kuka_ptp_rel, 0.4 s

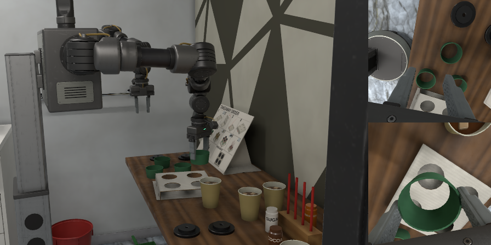R joints 88 8 -115 84 -65 1 45, 526 -87 163, 0 0 -100, -85 -53 0, 80. L joints 108 51 -117 128 -73 1 69, 414 331 287, 0 0 -100, 99 -10 0, 42. Torso joints 887. Base. Camera -119 -1550 614, 36 91 -20, 93 -37 -1

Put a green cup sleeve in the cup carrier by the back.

R: PTP_REL {A1 -7.13, A2 -1.82, A3 -2.66, A4 -7.26, A5 4.46, A6 -3.18, A7 -4.41}
R: GRIP(73.7)
L: PTP_REL {A1 0.05, A2 0.28, A3 -0.03, A4 0.24, A5 0.00, A6 -0.12, A7 -0.04}
